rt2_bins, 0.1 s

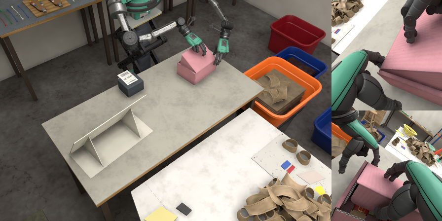R 525 29 133, 21 13 -97, 98 -2 21, 67, tips 15 7 124, 24 88 126, 6 89 125, -10 40 66, -21 39 60. L 601 109 77, -19 -18 -97, -72 70 1, 83, tips 15 2 124, 24 -96 125, 7 -96 125, -10 -40 66, -21 -39 60. Base. Camera 1463 -1200 1341, -46 46 -76, 70 71 1

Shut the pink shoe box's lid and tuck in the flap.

0 125 127 129 126 157 130 109 128 128 128 128 128 128 128 128 128 127 128 128 128 128 128 128 128 128 128 128 128 40 128 128 128 128 128 128 128 128 128 128 128 128 128 128 128 128 128 128
